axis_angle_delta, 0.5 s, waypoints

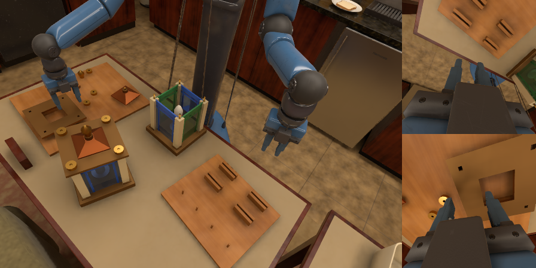R 520 -345 67, 0 2 -100, 88 -48 -1, 62. L 503 379 220, 0 0 -100, 1 -100 0, 28. Base. Camera 992 280 765, -62 -14 -77, -37 92 13

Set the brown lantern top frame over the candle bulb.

right position: 0.2 -0.8 -1.1; rotation: -0.20 0.05 0.98 5.1; gripper: 6.5
left position: 0.0 0.0 0.0
base: 0.0 0.0 0.0
